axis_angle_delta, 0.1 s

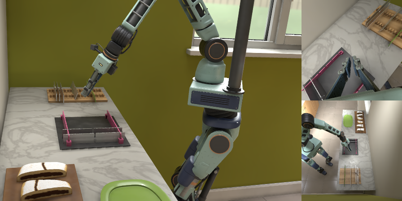R 512 265 123, 50 -2 -87, -6 -100 -1, 10. Camera -32 1671 567, 18 -94 -30, -97 -21 8

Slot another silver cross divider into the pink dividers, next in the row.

position: 2.4 -4.0 0.2; rotation: -0.02 -0.04 -1.00 9.5
